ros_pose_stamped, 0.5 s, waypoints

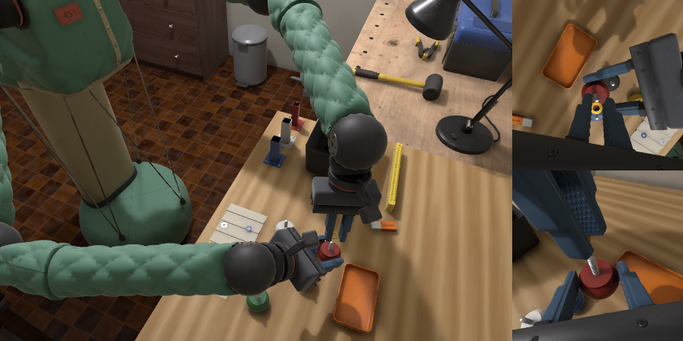R 998 -206 114, 43 75 -50, 87 -50 1, 48. L 1002 -204 181, 8 -19 -98, -87 -48 2, 15. Camera 1057 -591 779, -34 56 -75, 86 52 0
right_pose: {position: {x: 0.9979, y: -0.2062, z: 0.1142}, orientation: {x: -0.749, y: -0.435, z: -0.434, w: 0.249}}
right_gripper: {position: 0.0484}
left_pose: {position: {x: 1.0015, y: -0.2038, z: 0.1813}, orientation: {x: 0.858, y: -0.504, z: 0.083, w: 0.060}}
left_gripper: {position: 0.0150}

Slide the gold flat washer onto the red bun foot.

right_pose: {position: {x: 0.9988, y: -0.2034, z: 0.1203}, orientation: {x: -0.749, y: -0.435, z: -0.435, w: 0.248}}
right_gripper: {position: 0.0405}
left_pose: {position: {x: 1.0029, y: -0.2054, z: 0.1767}, orientation: {x: 0.862, y: -0.496, z: 0.083, w: 0.053}}
left_gripper: {position: 0.0088}
